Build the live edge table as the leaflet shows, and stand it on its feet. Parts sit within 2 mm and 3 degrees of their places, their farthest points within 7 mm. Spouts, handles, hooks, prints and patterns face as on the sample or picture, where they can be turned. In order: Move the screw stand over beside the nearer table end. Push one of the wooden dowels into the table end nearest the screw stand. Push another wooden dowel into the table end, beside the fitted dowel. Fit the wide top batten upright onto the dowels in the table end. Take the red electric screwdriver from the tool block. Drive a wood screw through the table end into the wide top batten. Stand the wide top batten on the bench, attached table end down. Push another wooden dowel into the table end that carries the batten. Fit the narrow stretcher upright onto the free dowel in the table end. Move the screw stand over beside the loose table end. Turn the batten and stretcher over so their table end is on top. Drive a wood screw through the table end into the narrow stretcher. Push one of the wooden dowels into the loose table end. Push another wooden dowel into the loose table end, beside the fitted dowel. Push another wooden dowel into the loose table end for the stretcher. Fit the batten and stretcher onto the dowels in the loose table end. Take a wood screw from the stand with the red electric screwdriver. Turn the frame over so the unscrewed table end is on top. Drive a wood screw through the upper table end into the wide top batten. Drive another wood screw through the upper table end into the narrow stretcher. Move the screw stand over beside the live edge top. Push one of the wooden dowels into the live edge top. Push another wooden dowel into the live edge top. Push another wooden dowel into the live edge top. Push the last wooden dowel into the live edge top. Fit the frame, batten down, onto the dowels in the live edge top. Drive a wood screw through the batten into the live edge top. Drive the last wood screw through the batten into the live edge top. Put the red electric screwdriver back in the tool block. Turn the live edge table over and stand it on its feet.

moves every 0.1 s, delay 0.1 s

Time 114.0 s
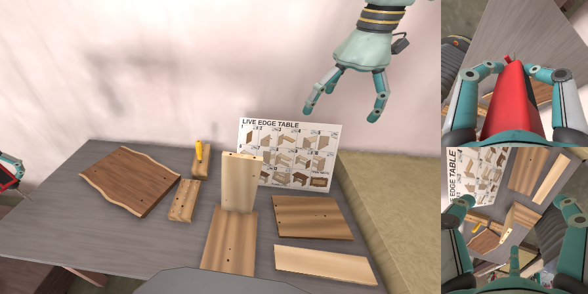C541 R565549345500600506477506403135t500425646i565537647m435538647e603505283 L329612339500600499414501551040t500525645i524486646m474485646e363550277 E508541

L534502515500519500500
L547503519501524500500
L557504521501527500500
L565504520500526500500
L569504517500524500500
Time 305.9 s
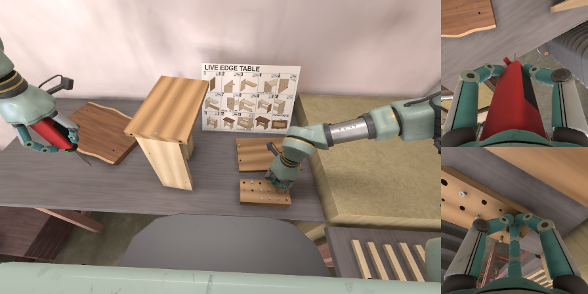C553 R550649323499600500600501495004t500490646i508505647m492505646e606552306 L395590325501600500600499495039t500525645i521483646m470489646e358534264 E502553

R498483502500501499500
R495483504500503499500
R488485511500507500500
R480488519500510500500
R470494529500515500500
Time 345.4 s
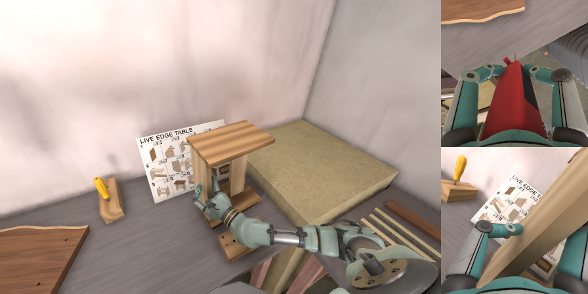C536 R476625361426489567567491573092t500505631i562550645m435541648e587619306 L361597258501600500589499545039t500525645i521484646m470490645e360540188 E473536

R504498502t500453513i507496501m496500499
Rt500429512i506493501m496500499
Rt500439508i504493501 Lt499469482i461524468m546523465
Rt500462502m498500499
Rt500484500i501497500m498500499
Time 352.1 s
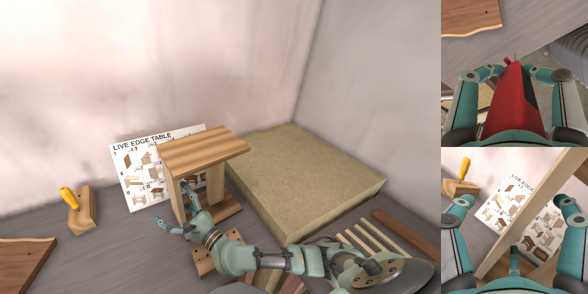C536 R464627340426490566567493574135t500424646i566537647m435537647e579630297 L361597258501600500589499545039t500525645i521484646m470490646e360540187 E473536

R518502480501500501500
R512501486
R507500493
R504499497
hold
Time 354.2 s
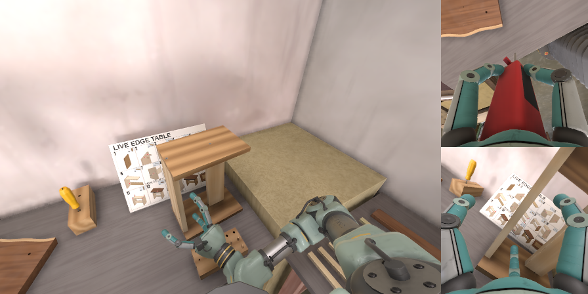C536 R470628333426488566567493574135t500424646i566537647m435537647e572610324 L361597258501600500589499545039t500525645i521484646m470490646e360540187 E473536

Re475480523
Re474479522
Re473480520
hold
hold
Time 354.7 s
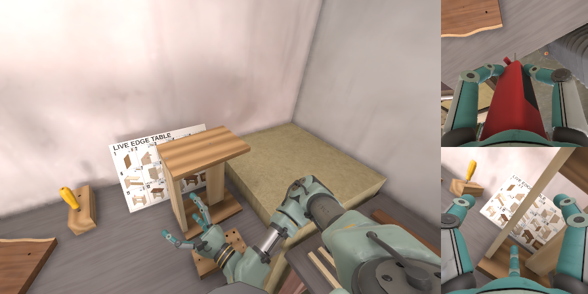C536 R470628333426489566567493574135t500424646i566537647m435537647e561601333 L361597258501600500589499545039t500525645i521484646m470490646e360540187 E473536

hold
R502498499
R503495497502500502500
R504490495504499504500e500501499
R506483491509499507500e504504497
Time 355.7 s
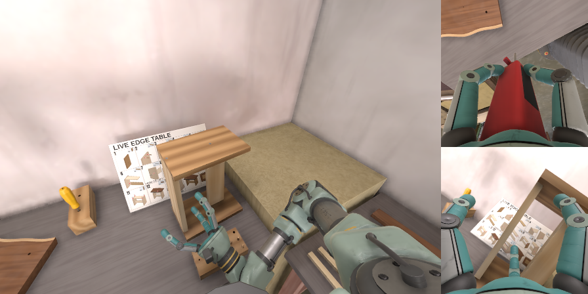C536 R475611324430456556566488574135t500424646i566537647m435537647e566606329 L361597258501600500589499545039t500525645i521484646m470490645e360540187 E473536

R512460479521497518500e501504497
R511460480521497517500
R511459480521497517500
R511459480520497517500
R512460480520497517500
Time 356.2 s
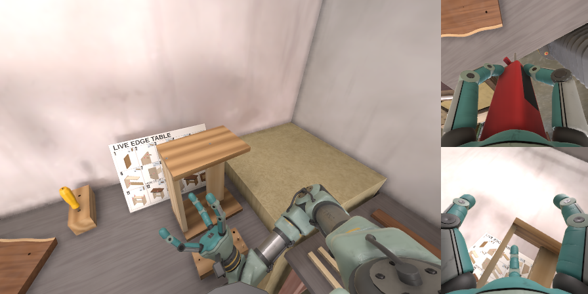C536 R480590313446421530567481572135t500424646i566537647m435537647e567607328 L361597258501600500589499545039t500525645i521484646m470490645e360540187 E473536

R512459480521497517500
R512459480521497518500e491491509
R511458481521497518500
R511458481521497517500
R511458481521497517500
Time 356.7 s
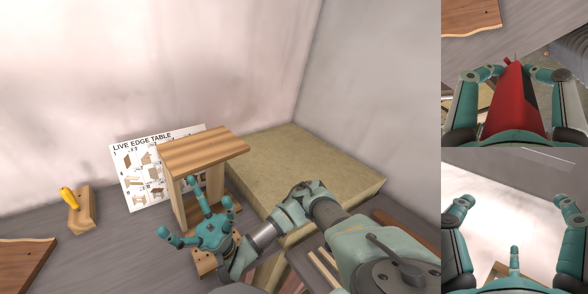C536 R486571304470405498570477568135t500424646i566537647m435537647e564603331 L361597258501600500589499545039t500525645i521484646m470490645e360540187 E473536

R511458480520497517500
R511457480520497517500e484477516
R512457480521497517500e483473517
R512457480521497517500e483470517
R511458480521497517500e482468516
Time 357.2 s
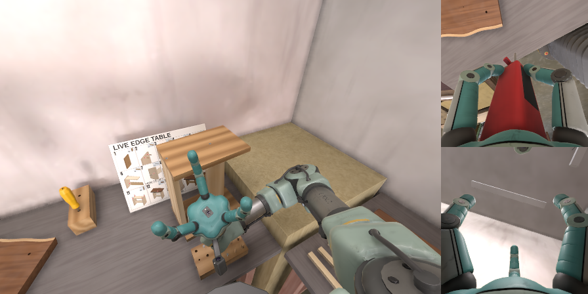C536 R490553295494405469573475564135t500424646i566537647m435537647e557592338 L361597258501600500589499545039t500525645i521484646m470490645e360540187 E473536

R511458481520497517500e483465516
R511461482518497515500
R510466484515498513500
R508474488512498510500
R506482492508499507500
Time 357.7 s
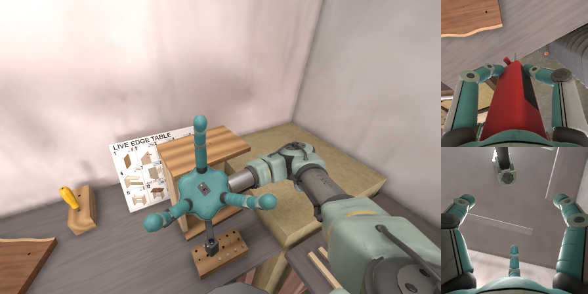C536 R495537286517419444576475560135t500424646i566537647m435537647e551578344 L362597258501600500589499545039t500525645i521484646m470490645e360540187 E473536

R504490496
hold
hold
R502499499500500500500
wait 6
R504501498504500501500t500505500i496498500m504498500
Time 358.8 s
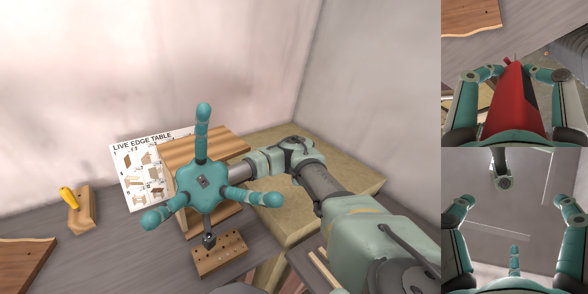C536 R495535285519421442577475559135t500425646i566537647m435537647e550576344 L362597258501600500589499545039t500525645i521484646m470490645e360540187 E473536

R507504496509500503500
R510508492517500506500t500505500
R513511488523501508500i497499499m503498499e505480503
R516513486530501511500t500502500i497499499m503498499e508472504
R517516486535500512500t500502500i496498500m504498500e508465504
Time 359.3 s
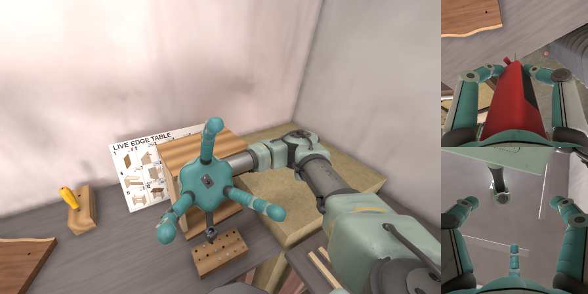C536 R500540281525442422580467550122t500431647i560535647m440534646e552569345 L362597258501600500589499545039t500525645i521484646m470490645e360540187 E473536

R514517492538500513500t500503500i496497500m505498500
R510517498539500514500t500503500i495497500m505497500
R505517508539500514500t500503500m505498500
R502517515538500514500t500503500i495498500m505497500e499464499
R497518524538500513500t500503500i495497500m505497500e497466499
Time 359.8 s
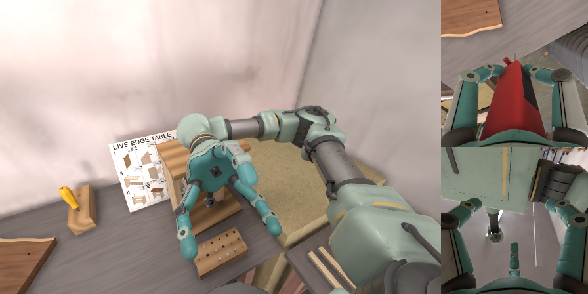C536 R503550281531503405588461527110t500435647i554531646m447531646e555552346 L361596258501600500589499545039t500525645i521484646m470490645e360540187 E473536

R493518532538499514500t500503500i495497500m505497500e493466498
R488517541539499514500t500504500i495497500m505497500e490465497
R484519548539499513500t500504500i495497500m505497500e489463495
R480518555538499513500t500504500i495497500m505497500e488462493
R478517559536499512500t500504500i495497500m505497500
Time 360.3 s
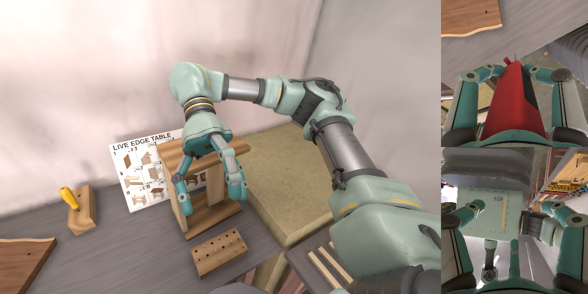C536 R495562305523567430596472504093t500441647i546526646m455526646e552536344 L362597258501600500589499545039t500525645i521484646m470490645e360540187 E473536

R476516561533499511500t500504500i495497500m505497500
R476516561531499510500t500505500i495497500m504497500
R475515562528499510500t500505500i495497500m504497500
R475514562526499509500t500504500i496498500m504497500
R474514562525499508500t500504500i496498500m504498500
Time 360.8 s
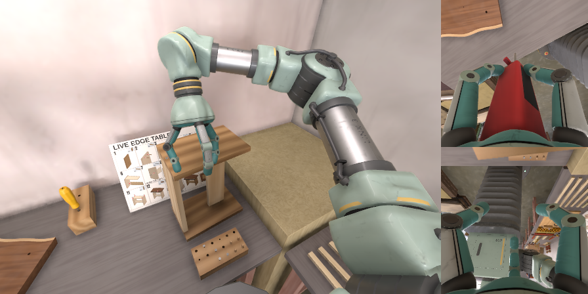C536 R482569335511594467599487496079t500448647i539523646m461522646e546525341 L362597258501600500589499545039t500525645i521484646m470490645e360540187 E473536

R474514561524499508500t500505500i496498500m504498500
R476515557522499507500t500505500i496498500m504498500
R479516549519499507500t500505500i496498500m504498500
R485518537515499505500t500505500i496498500m504498500
R490517525511499504500t500505500i496497500m504498500
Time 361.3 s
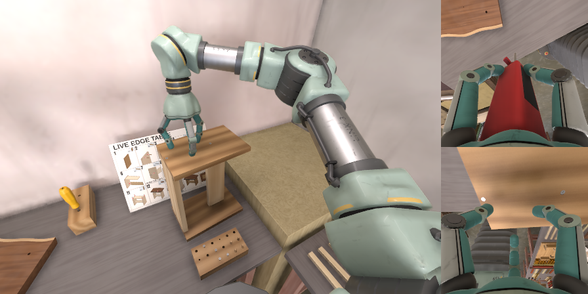C536 R472576359501600496600498494066t500455647i534520646m466519646e539525341 L362597258501600500589499545039t500525645i521484646m470490645e360540187 E473536

R496513513t500505500i496497500m504498500
R499509504t500505500i496497500m504498500
R501505500t500505500i496498500m504498500
Rt500505500i496498500m504498500
Rt500505500i496498500m504498500
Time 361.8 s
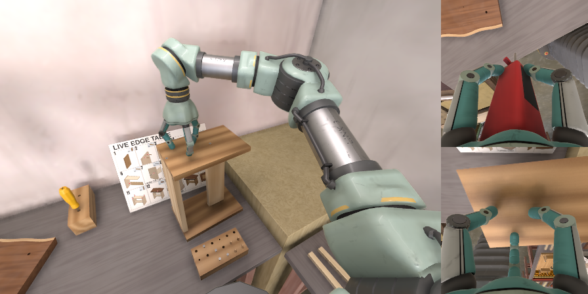C536 R470580361500600500600500495053t500463647i529516646m472516646e539528342 L362597258501600500589499545039t500525645i521484646m470490645e360540187 E473536

R502499499t500505500i496498500m504498500
Rt500505500i496498500m504498500
Rt500505500i496498500m504498500
Rt500505500i496498500m504498500
Rt500505500i496498500m504497500
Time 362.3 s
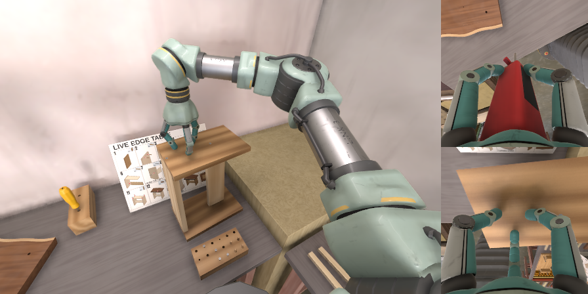C536 R471580361500600500600500495041t500470647i524514646m477514646e539528342 L362597258501600500589499545039t500525645i521484646m470490645e360540187 E473536

Rt500505500i496498500m504497500
Rt500505500i496498500m504497500
Rt500505500i496498500m504498500
Rt500505500i496497500m504498500
Rt500505500i496497500m504498500
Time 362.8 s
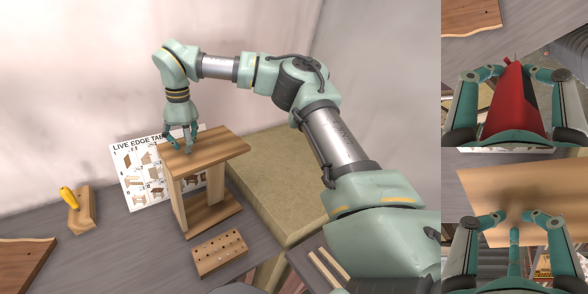C536 R471580361500600500600500495026t500478647i517510647m483510647e539528342 L362597258501600500589499545039t500525645i521484646m470490645e360540187 E473536

Rt500505500i496497500m504498500
Rt500505500i496498500m504498500
Rt500505500i496498500m504498500
Rt500505500i496498500m504497500
R502501499t500505500i496498500m504497500
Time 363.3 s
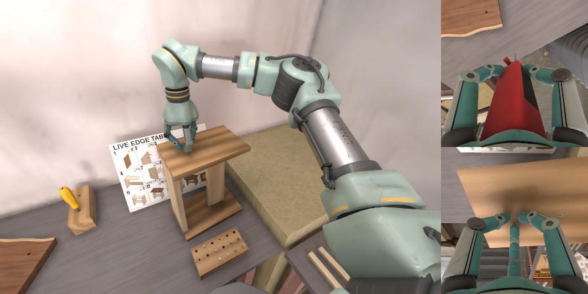C536 R471580361500600500600500495012t500486647i512507647m488507647e539528342 L362597258501600500589499545039t500525645i521484646m470490645e360540187 E473536

R502504499t500505500i496497500m504497500
R502507498t500505500i495497500m505498500
R502509498t500505500i495497500m505498500
R502511498t500505500i495498500m505498500
R503515498500500500500t500505500i496498500m504498500
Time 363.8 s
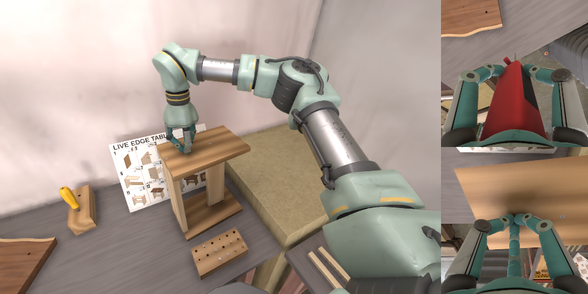C536 R470582361500600500600500495000t500492647i507504647m493504647e539529343 L362597258501600500589499545039t500525645i521484646m470490645e360540187 E473536

R502518498t500512493i484491490m516491490
R502521499t500526482i468482472m531482472
R502523499t500535470i459477453m540476453
R503524499499500499500t500534472i460477455m539477455
R503524499t500533473i461478456m538477456
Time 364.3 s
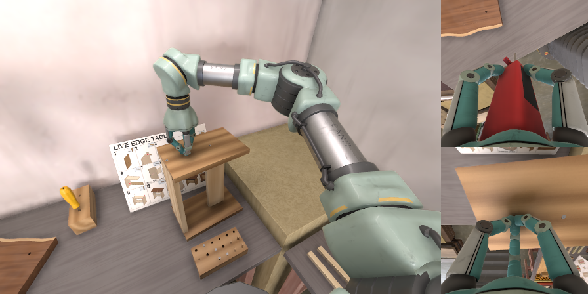C536 R470584361498600502600502495000t500495645i505503645m496504645e539531344 L361597258500600500589499545039t500525645i521484646m470490645e360540188 E473536

Ri461478457m538477457
R503520499
R503518499
R503514499
R503510499
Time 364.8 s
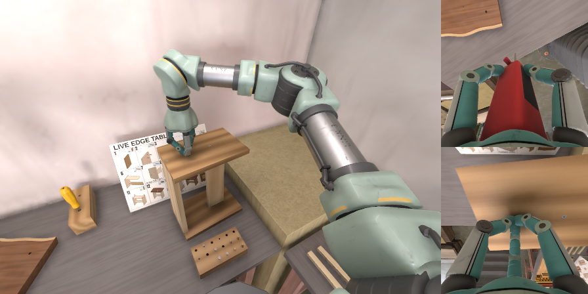C536 R470584361499600502600501495000t500495645i505503645m496504645e539531344 L361597259501600500589499545039t500525645i521484646m470490645e360540189 E473536

hold
R504509499
hold
hold
R503502499500500500500
R502495499
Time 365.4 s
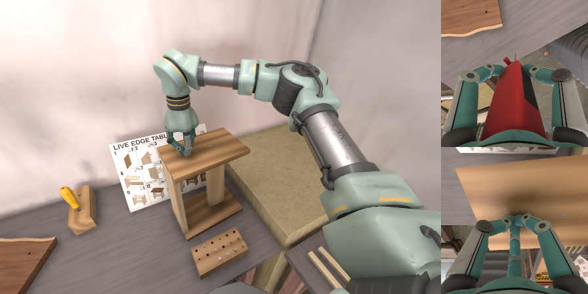C536 R470584361499600501600501495000t500495645i505503645m496504645e540531343 L362597258501600500589499545039t500525645i521484646m470490645e360540188 E473536

R502490499
R503486499
R503485498
R503486498
R502489498499500499500
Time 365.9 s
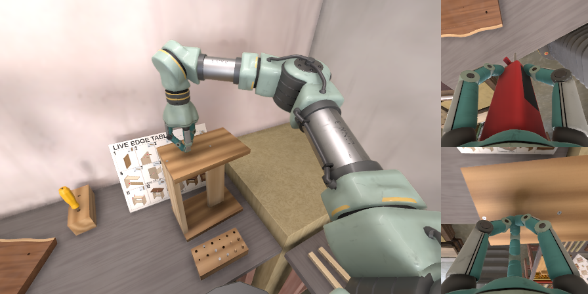C536 R470580360499600501600501495000t500495645i505503646m496504645e540527342 L362597258501600500589499545039t500525645i521484646m470490645e360540186 E473536

R502492499
hold
Rt500528479i465480465m534479465
Rt500523484i470484474m528482474
Rt500517489i476488482m521485482
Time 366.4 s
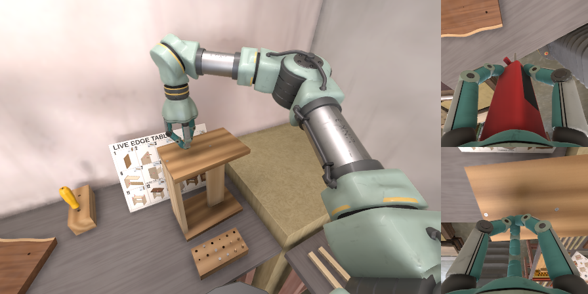C536 R471578360500600500600500495000t500495645i506503646m496504646e539526341 L362597258501600500589499545039t500525645i521484646m470490645e360540187 E473536

Rt500511493i484492489m514489489
Rt500504497i492497495m506494495 B499500500
Rt500500499i497501499m501497499 Li461523469m546523465 B492497500
Rm501497498 B479491500
B465485500
B454481500
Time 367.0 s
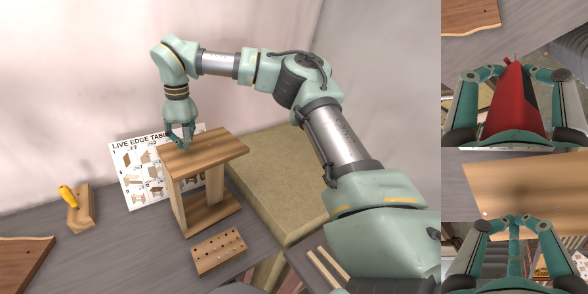C536 R472579359501600500600499495000t500491646i506504646m493503646e545525337 L363598257501600500589499545039t500525645i521484646m470490646e365540182 E473536

B448479500
B447479500
Rt500501500i499501501m500499501 B452481500
B462484500
B476490500
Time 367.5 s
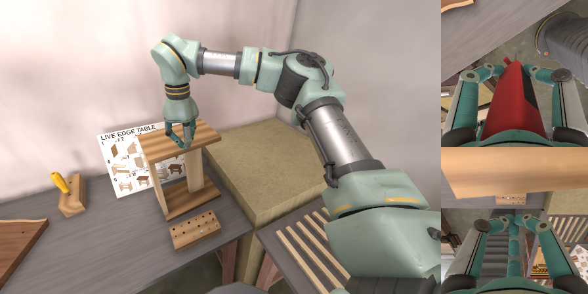C535 R469577361499600501600501495001t500491646i507505648m492503647e535526344 L360596259500600501589500545039t500525645i521484646m470490646e357540190 E473536

Rt500502500
hold
R496500503500500500500t500506495i489494492m510493492
Rt500520485i472485476m526484476
Rt500522483i470484472m528482472
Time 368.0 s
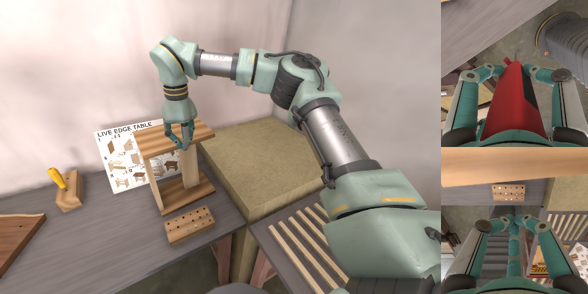C536 R470579360500600500600500495000t500493645i504504646m494502645e540526340 L362597258501600500589499545039t500525645i521484646m470490646e362540186 E473536

Rt500515490i478489483m521488483
Rt500508495i487493491m513493491
Rt500501499i495497497m505498497
Rt500498500i499499499m501500499
Ri499499499
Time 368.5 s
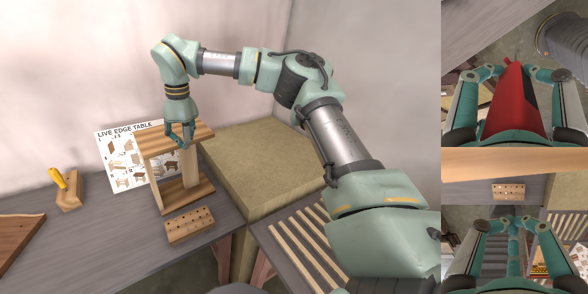C536 R470578360500600501600500495000t500491645i505504646m492502645e538526342 L361596258500600501589499545039t500525645i521484646m470490646e359540187 E473536

Ri499499499
Ri498499499
hold
Rt500501500
hold
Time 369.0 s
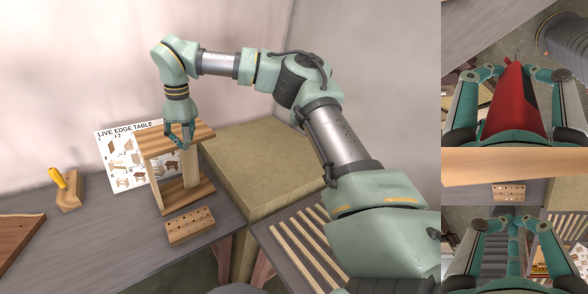C536 R471578360500600500600500495001t500490645i505504646m492502645e539526341 L362596258501600500589499545039t500525645i521484646m470490646e360540187 E473536

Rt500502500m503499499
R504501500i497499499 L504499503
R509503499501500501500 L509500506500501500500
R519506498502500501500 L519501513500503500500
R529509498504500502500 L529503519500504500500
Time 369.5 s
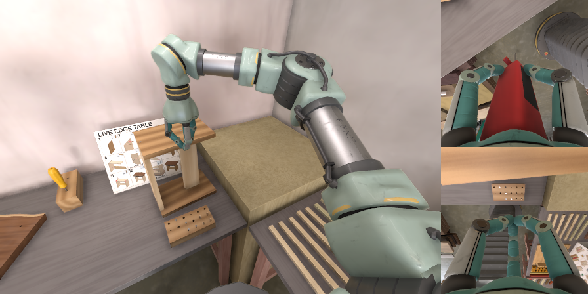C536 R472579360499600501600501495000t500491645i505504646m492502646e543527342 L364597259501600500590499544039t500525645i521484646m470490646e360540189 E473536

R539513497505500503500t500502499 L540506527500505500500
R547516497506500503500 L548508534501506500500
R552519496506500503500i497499498m504499498 L552510538501507500500
R554520496506500503500 L553511540501507500500
R554520496506500504500i496499499m504499499 L554511540500507500500e507492564
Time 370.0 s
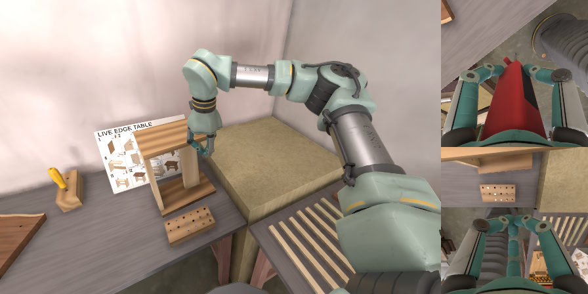C536 R491586359495599510600505495000t500491645i505504646m492502646e566533341 L382602274500600500593500536039t500525645i521484646m470490646e359535210 E473536

R554519496506500504500 L554511540501508500500e512494567
R550518495506500503500 L554510539501508500500e516497567
R543516495505500503500i496498498m504499498 L554511539501508500500e519501566
R532512496504500502500 L553511539501507499500e524503565
R523508497503500501500 L553511540501507499500
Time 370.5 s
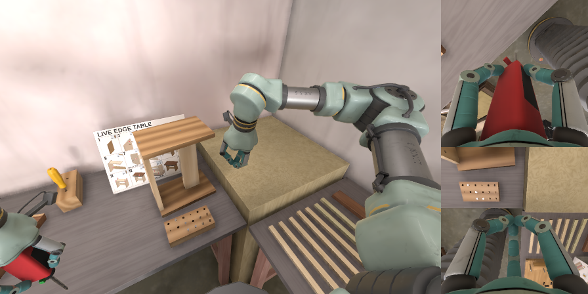C536 R514595358489597520599512496000t500491645i505505647m492502646e589541333 L409608294500600501597500523039t500525645i521484646m470490646e366534240 E473536

R513504498 L552511539501507499500
R505500498501500500500 L552511539501507500500
L552511539501507500500
L552511539501508500500
R500498498 L552511538501508500500
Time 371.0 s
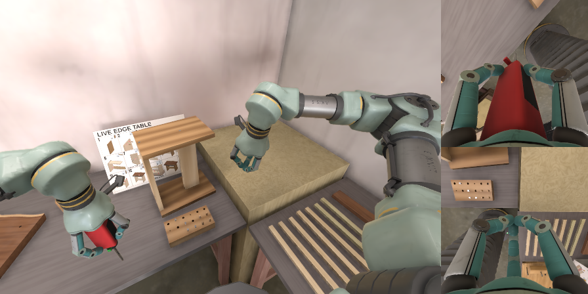C536 R517596357489597522599512496000t500491645i505504646m492502646e593542331 L433614313500600501599500512039t500525645i521484646m470490646e383537266 E473536

L552510538501507500500
L552510538501507499500
L552510538501507499500
L548510535501507500500
L542508530501506500500
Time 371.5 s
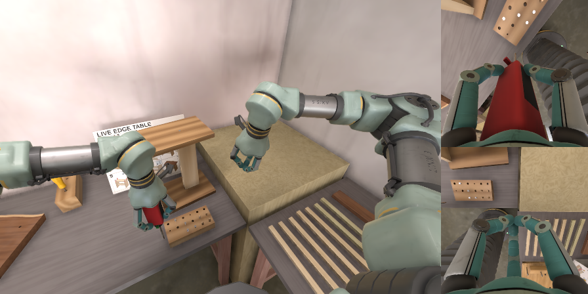C536 R517596357489597522599512496000t500491645i505504646m492502646e592542331 L457620332501600501600499500039t500525645i521484646m470490646e406543285 E473536

L531506523501505500500
L522503515
L512501508501502500500
hold
hold
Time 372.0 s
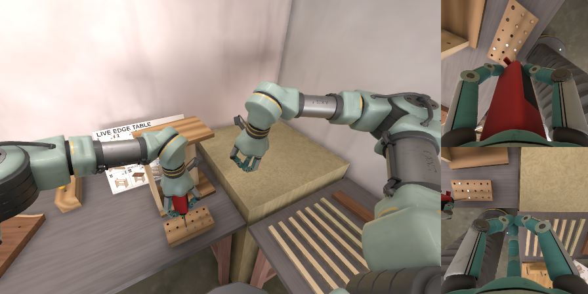C536 R517596357489597521599512496000t500491645i505504646m492502646e592542331 L467623339500600501600500495039t500525645i521484646m470490646e418546290 E473536

hold
hold
hold
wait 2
R498498498 L498498497
hold
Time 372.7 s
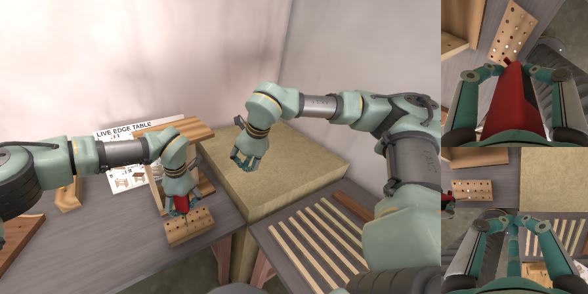C536 R517596357489597521599512496000t500491645i505504646m492502646e592542331 L467623339501600501600500495039t500525645i521484646m470490646e417546290 E473536

hold
hold
hold
R500499498 L500499498
L500502498
L500505498
